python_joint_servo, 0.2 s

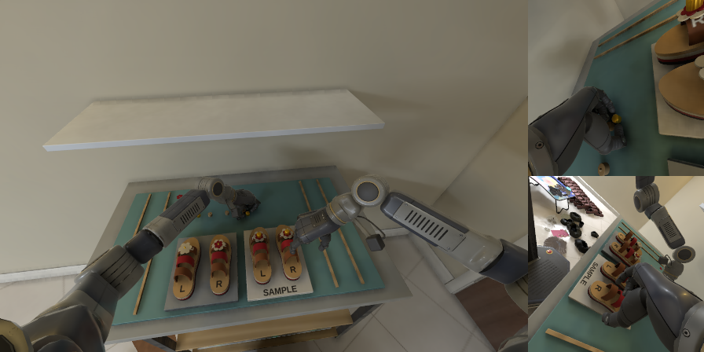R joints 51 71 -90 99 101 -70 -56, 399 -101 139, 0 0 -100, -17 99 0, 43, tips 15 7 125, 15 87 125, 7 43 74, -10 40 66, -22 39 59. L joints 28 50 -67 59 64 -53 -32, 601 94 10, 0 0 -100, -64 77 0, 14, tips 18 -26 107, 17 -67 108, 6 -44 74, -10 -41 66, -21 -39 60. Torso joints 603. Base. Camera 117 4 669, 73 4 -68, 5 -100 0
right.servo_j([0.893, 1.243, -1.576, 1.734, 1.768, -1.230, -0.985])
right.gripper.move(0.043)
right.move_thumb(0.015, 0.007, 0.125)
right.move_index(0.015, 0.087, 0.125)
right.move_middle(0.007, 0.043, 0.074)
right.move_ring(-0.010, 0.040, 0.066)
right.move_little(-0.022, 0.039, 0.059)
left.servo_j([0.482, 0.881, -1.177, 1.033, 1.125, -0.925, -0.563])
left.gripper.move(0.014)
left.move_thumb(0.018, -0.026, 0.107)
left.move_index(0.017, -0.067, 0.108)
left.move_middle(0.006, -0.044, 0.074)
left.move_ring(-0.010, -0.041, 0.066)
left.move_little(-0.021, -0.039, 0.060)
torso.move(0.603)
base.move(0.000, 0.000, 0.000)

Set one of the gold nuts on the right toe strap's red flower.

right.move_little(-0.021, 0.039, 0.059)
left.gripper.move(0.007)
left.move_thumb(0.018, -0.031, 0.107)
left.move_index(0.018, -0.062, 0.108)
left.move_ring(-0.010, -0.040, 0.065)
